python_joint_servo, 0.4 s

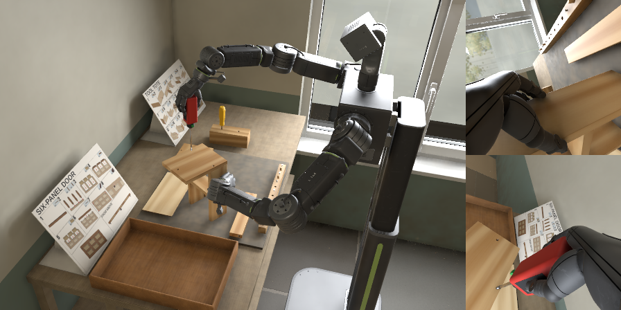R joints 102 -2 -88 44 98 -62 -4, 646 100 1275, 2 0 -100, 64 76 1, 35, tips 14 16 104, 17 64 105, 2 64 105, -11 63 102, -24 65 92. L joints 40 54 -59 90 124 -50 -150, 517 165 1000, 65 -50 -57, 64 77 6, 69, tips 13 1 105, 17 -78 107, 3 -85 106, -11 -83 103, -23 -84 88. Torso joints 874. Base. Camera 96 1470 2134, 22 -78 -58, -96 -28 2
right.servo_j([1.778, -0.029, -1.531, 0.773, 1.716, -1.082, -0.062])
right.gripper.move(0.035)
right.move_thumb(0.014, 0.016, 0.104)
right.move_index(0.017, 0.064, 0.105)
right.move_middle(0.002, 0.064, 0.105)
right.move_ring(-0.011, 0.063, 0.102)
right.move_little(-0.024, 0.065, 0.092)
left.servo_j([0.704, 0.942, -1.037, 1.565, 2.165, -0.866, -2.625])
left.gripper.move(0.069)
left.move_thumb(0.013, 0.001, 0.105)
left.move_index(0.017, -0.078, 0.107)
left.move_middle(0.003, -0.085, 0.106)
left.move_ring(-0.011, -0.083, 0.103)
left.move_little(-0.023, -0.084, 0.088)
torso.move(0.874)
base.move(0.000, 0.000, 0.000)

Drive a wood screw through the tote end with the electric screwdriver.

right.servo_j([1.776, -0.031, -1.533, 0.772, 1.714, -1.081, -0.063])
right.gripper.move(0.020)
right.move_thumb(0.017, 0.063, 0.079)
right.move_index(0.018, 0.044, 0.100)
right.move_middle(0.004, 0.041, 0.094)
right.move_ring(-0.010, 0.056, 0.100)
right.move_little(-0.023, 0.065, 0.092)
left.servo_j([0.702, 0.941, -1.035, 1.562, 2.169, -0.865, -2.626])
left.gripper.move(0.054)
left.move_thumb(0.016, -0.056, 0.089)
left.move_index(0.015, -0.052, 0.106)
left.move_middle(0.006, -0.062, 0.105)
left.move_ring(-0.009, -0.068, 0.104)
left.move_little(-0.024, -0.082, 0.089)
